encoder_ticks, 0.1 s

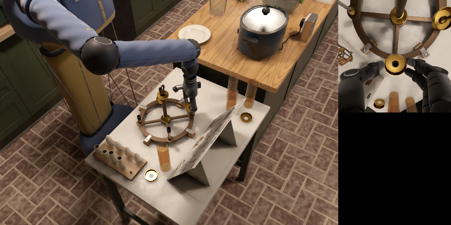R joints 93 26 -117 99 -63 -2 34, 742 -94 104, 0 1 -100, -62 79 1, 53, tips 0 -37 176, 15 38 178, -15 38 178. Torso joints 842. Base. Camera 1180 -1000 1255, -34 54 -77, 88 46 -7
3102,2343,714,3175,1328,2028,2437,53,0,-37,176,15,38,178,-15,38,178,842,0,0,2048

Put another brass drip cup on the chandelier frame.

3102,2342,712,3173,1331,2028,2437,38,0,-31,175,15,33,177,-15,32,177,839,0,0,2048
